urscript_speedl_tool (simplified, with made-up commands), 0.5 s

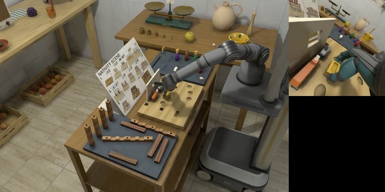R 84 981 1112, -22 97 11, 47 1 88, 41, tips 13 12 105, 18 65 105, 4 66 106. Base. Camera 1052, -3 67 74, 100 5 0

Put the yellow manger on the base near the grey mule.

speedl(in_tool([-0.005, 0.001, 0.021, -0.01, -0.02, 0.02]), a=5)
rq_move(170)
set_thumb([0.000, 0.000, 0.000])
set_index([0.000, 0.000, 0.000])
set_middle([0.000, 0.000, 0.000])
set_base([0.000, 0.000, 0.000])
